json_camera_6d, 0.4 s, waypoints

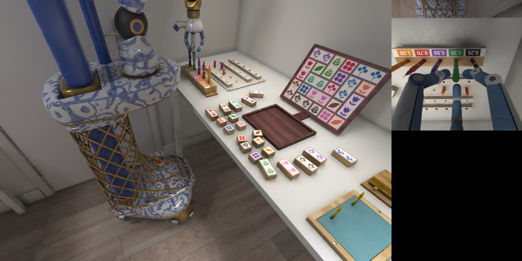R -8 -411 1027, 2 75 66, 8 -66 75, 29, tips 0 -23 145, 19 11 145, -19 11 146. Base. Camera 1312, -2 -76 -65
{"arm": {"position": [-0.008, -0.411, 1.027], "rotation": [-0.997, -0.039, 0.068, 0.077, -0.661, 0.747], "gripper": 0.029, "thumb": [0.000, -0.023, 0.145], "index": [0.019, 0.011, 0.145], "middle": [-0.019, 0.011, 0.146]}, "base": [0.000, 0.000, 0.000]}

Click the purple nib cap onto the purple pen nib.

{"arm": {"position": [0.021, -0.432, 1.029], "rotation": [-0.985, -0.101, 0.143, 0.174, -0.655, 0.736], "gripper": 0.035, "thumb": [0.000, -0.026, 0.146], "index": [0.022, 0.013, 0.147], "middle": [-0.022, 0.013, 0.146]}, "base": [0.000, 0.000, 0.000]}
